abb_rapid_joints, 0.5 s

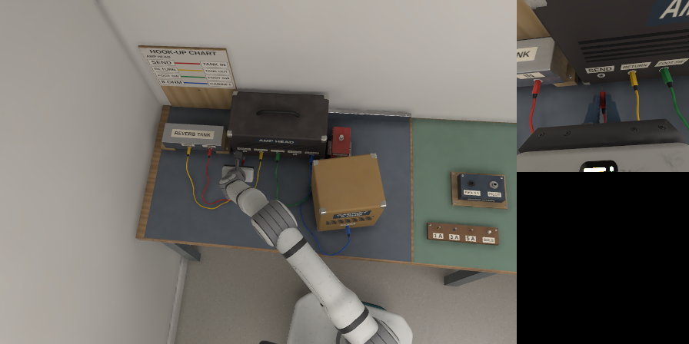R joints -54 68 75 99 -28 117, 579 539 59, 65 11 -75, 15 -99 -1, 11. Torso joints 596. Base. Camera 40 177 1609, 31 18 -93, 26 -96 -10
MoveAbsJ [-54.0,67.7,75.5,99.3,-27.9,117.0], vmax, fine, tool0;
g_MoveTo 10.5;
Set_torso [596.5];
Set_base [0.0,0.0,0.0];

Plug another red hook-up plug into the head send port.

MoveAbsJ [-53.1,68.9,73.1,100.2,-27.7,115.1], vmax, fine, tool0;
g_MoveTo 0.0;
